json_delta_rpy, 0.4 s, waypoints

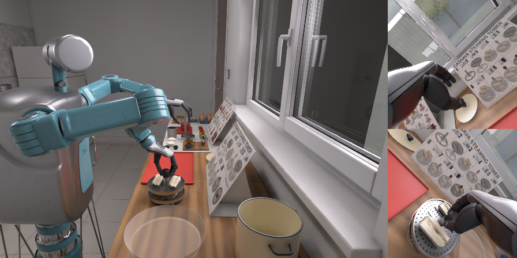R 443 -24 119, 0 -6 -100, 98 -22 1, 17, tips 16 34 124, 21 65 125, 4 66 125. L 577 242 271, 42 -13 -90, -86 26 -43, 44, tips 15 -17 124, 21 -76 125, 4 -76 125. Base. Camera 341 -912 573, 23 93 -29, 97 -24 1

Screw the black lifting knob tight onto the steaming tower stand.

{"right": {"position": {"x": 0.6, "y": -1.3, "z": -0.1}, "rotation": {"roll": -0.2, "pitch": -0.2, "yaw": -50.7}, "grip": 0.02, "thumb": {"thumb_x": 1.0, "thumb_y": 25.0, "thumb_z": -10.0}, "index": {"index_x": -0.8, "index_y": -16.5, "index_z": -5.5}, "middle": {"middle_x": 0.0, "middle_y": -7.0, "middle_z": -2.0}}, "left": {"position": {"x": -0.3, "y": -0.7, "z": 0.7}, "rotation": {"roll": 0.0, "pitch": 0.0, "yaw": 0.3}, "thumb": {"thumb_x": 0.8, "thumb_y": 0.0, "thumb_z": 0.0}, "index": {"index_x": 0.0, "index_y": 0.2, "index_z": 0.0}, "middle": {"middle_x": 0.0, "middle_y": 0.6, "middle_z": -0.1}}, "base": {"forward": 0.1, "left": 0.3, "turn_left": 0.0}}
